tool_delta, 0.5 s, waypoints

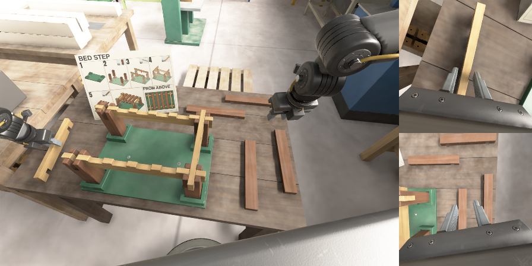R 253 443 402, -2 94 34, 100 0 8, 36. L -626 654 433, -1 95 31, 100 0 5, 36. Base. Head -10 53. Camera 699, 0 80 60, 100 0 0

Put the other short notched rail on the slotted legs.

R500500500 L493500523500500500500 B500500500
